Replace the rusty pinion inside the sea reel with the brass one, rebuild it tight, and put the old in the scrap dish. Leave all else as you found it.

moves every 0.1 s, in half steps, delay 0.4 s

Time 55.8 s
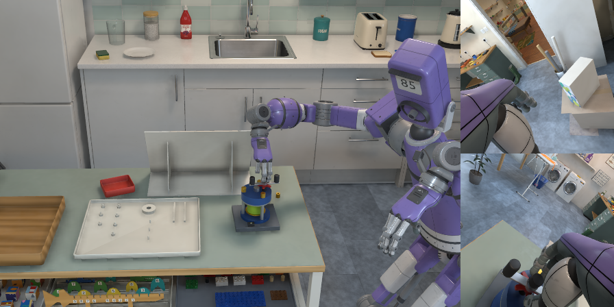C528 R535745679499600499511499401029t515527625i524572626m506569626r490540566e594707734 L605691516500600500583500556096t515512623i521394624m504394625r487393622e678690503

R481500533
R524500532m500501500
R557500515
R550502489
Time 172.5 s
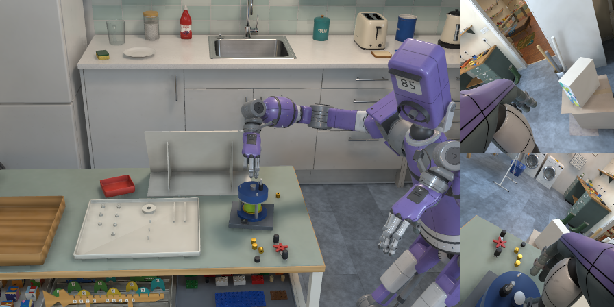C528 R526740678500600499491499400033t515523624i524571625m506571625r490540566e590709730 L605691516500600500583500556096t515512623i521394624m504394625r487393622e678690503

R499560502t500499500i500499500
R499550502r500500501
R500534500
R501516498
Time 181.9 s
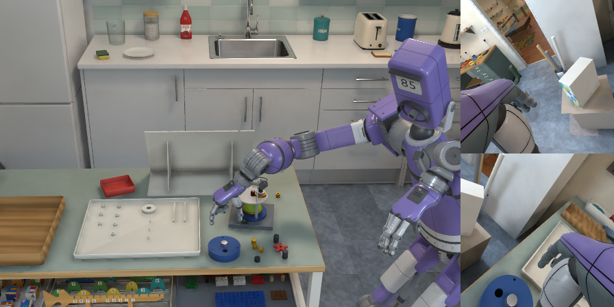C528 R501757627500600500403500474055t516498625i515593625m506543574r490540566e571720692 L605691516500600500583500556096t515512623i521394624m504394625r487393622e678690503

R546478599499442497500t500510500i500493500
R548482600501444498500t500509500i500495500
R548486600501444498500t500502500i500499500
R545488597499442497500t501502499i501493499m500500499r500500499
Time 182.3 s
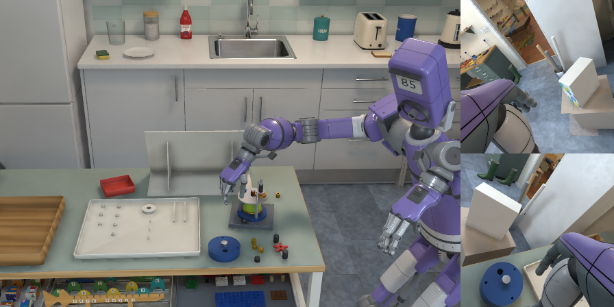C528 R508745640499600501423499436033t515512624i515577625m506543574r490540566e576714709 L605691516500600500583500556096t515512623i521394624m504394625r487393622e677690503

R544494591499444497500t500501500i500498500m500501500r499500500
R537496574501452498500t500504500i500498500m500501500r499500500
R529500557501462498500t500504500m500500501r500500501
R516500530501478498500t500504499i500496499m500499500r501500500
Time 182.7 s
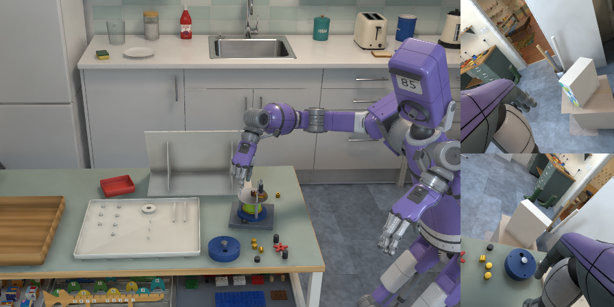C528 R519740663499600500459500409020t515522625i515570625m506543574r490540566e585710724 L605691516500600500583500556096t515512623i521394624m504394625r487393622e677690503

R505502512t501510498i501488497m500500497r501500497
Rt500501500i500499500m499500500r500500499
Rt500505499i500496499m500500499r500500499
R500502500t499496501i499507502m500500502r500500502
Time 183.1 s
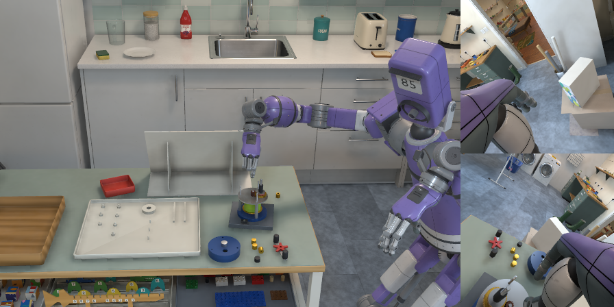C528 R525739676499600500488500401016t515524624i515567625m506544574r489540566e590708730 L605691516500600500583500556096t515512623i521394624m504394625r487393622e678690503

R499518502i499505501
R499538502
R499560502
R500572500e508518502
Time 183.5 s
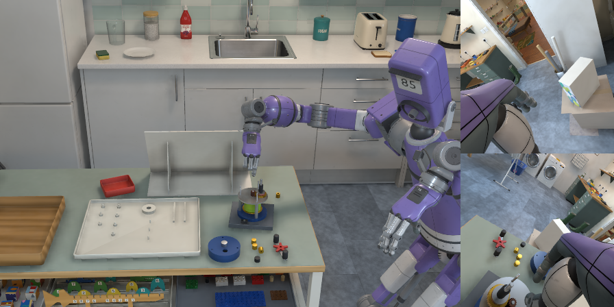C528 R526739677500600500491500400008t516529623i516562624m506543573r490540565e590708730 L605691516500600500583500556096t515512623i521394624m504394625r487393622e678690503

R502572501e508516502
R502560501
R500542500
R500528500
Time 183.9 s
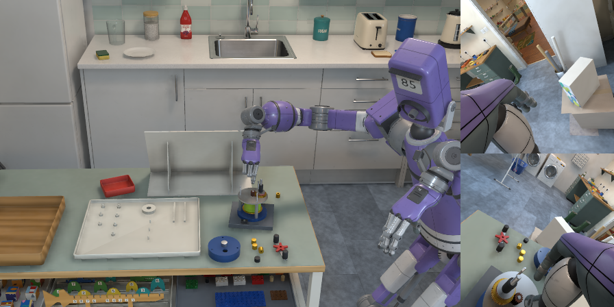C528 R526748678500600500491500400013t515527624i515567625m506544574r490540566e591710730 L605691516500600500583500556096t515512623i521394624m504394625r487393622e678690503

R500516500
hold
hold
hold
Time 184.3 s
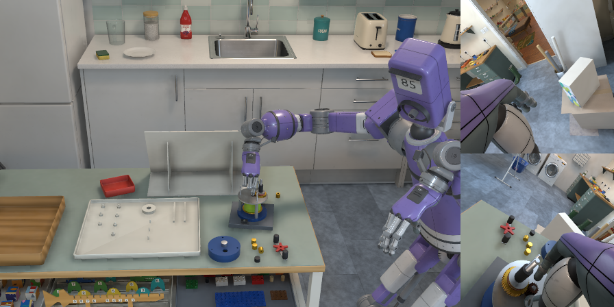C528 R526760678500600500491500400014t515527624i515567625m506544574r490540566e592714730 L605691516500600500583500556096t515512623i521394624m504394625r487393622e678690503

Rt500505500i500495500
hold
Ri500495500
Rt500504500i501495500
Ri501495500
Rt500503500i501495500
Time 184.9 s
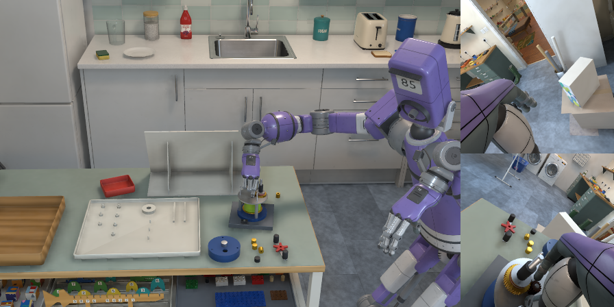C528 R526761678500600500491500400013t515527624i515566625m506544574r490540566e592715730 L605691516500600500583500556096t515512623i521394624m504394625r487393622e678690503

Rt500500499i500498500
Rt501505499i501495498m500500499r500500499
Rt501509497i501491496m500500497r500500497
Rt501511497i501489496
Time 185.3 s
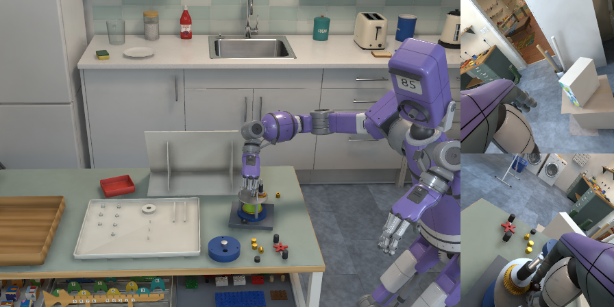C528 R526761678500600500491500400005t515532624i516560626m506544574r490540566e592715730 L605691516500600500583500556096t515512623i521394624m504394625r487393622e678690503

Rt501511497i501490497m500500497r500500497
Rm500500497r500500497
Rm500500497r500500497
Rt500506498i501493497m500500497r500500497
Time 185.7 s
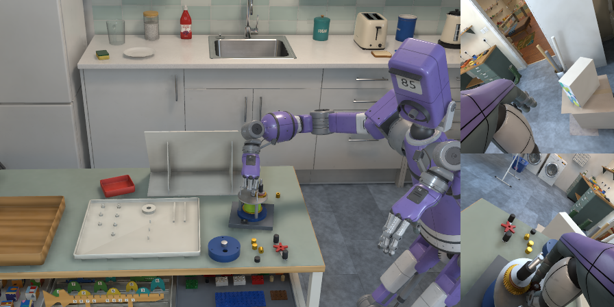C528 R526761678500600500491500400003t515533624i516558625m506544573r490540565e592714730 L605691516500600500583500556096t515512623i521394624m504394625r487393622e678690503

Rt500503499i501496498m500500497r500500497
R500494500i501496499m500500497r500501498
R500482500
R498468499t500505499
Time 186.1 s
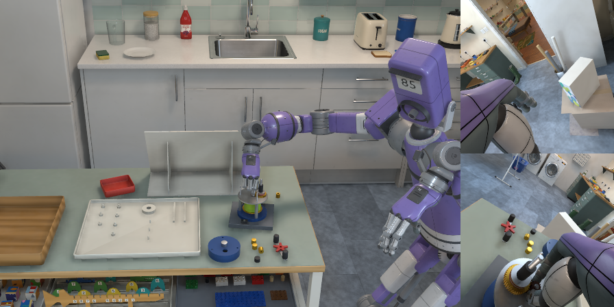C528 R526761678500600500491500400002t515534624i516558625m506544570r490540561e592714730 L605691516500600500583500556096t515512623i521394624m504394625r487393622e678690503

R500458500
R500446500501502498500
R501424503
R505420512500520500500
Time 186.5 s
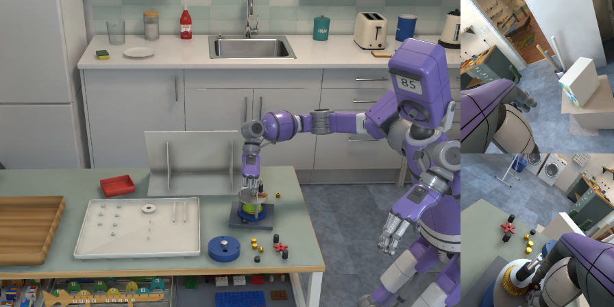C528 R526760678500600500491500400003t515533624i516558625m507544566r490541558e592714730 L605691516500600500583500556096t515512623i521394624m504394625r487393622e678690503

R517436529500554500500
R530466547500584500500
R538488557500594500500t501505499i501494498m500500501r500501501
R545500567497594501500t501507498i501493497m500501500r500501500
